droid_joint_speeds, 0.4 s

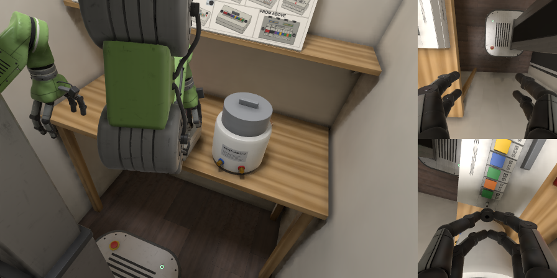R joints -20 -23 48 87 105 147 116, 414 -142 904, 7 -23 -97, 95 31 -1, 18, tips 18 -17 146, 18 17 146, -18 6 143, -18 -6 142. L joints -5 -63 42 137 115 154 120, 194 188 958, 0 0 -100, -100 -1 0, 99, tips 18 58 147, 18 -58 147, -18 -57 147, -18 58 146. Torso joints 771. Base. Camera -195 -376 1442, 70 20 -68, 35 -93 8

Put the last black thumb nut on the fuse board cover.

[0.00, 0.06, -0.15, 0.03, 0.11, -0.13, 0.12, 0.97, 0.000, 0.000, 0.000, 0.000, 0.000, 0.000, 0.000, 0.000, 0.000, 0.000, 0.000, 0.000, 0.00, 0.00, 0.00, 0.00, 0.00, 0.00, 0.00, 0.21, 0.000, 0.000, 0.000, 0.000, 0.000, 0.000, 0.000, 0.000, 0.000, 0.000, 0.000, 0.000, 0.000, 0.000, 0.000, 0.000]
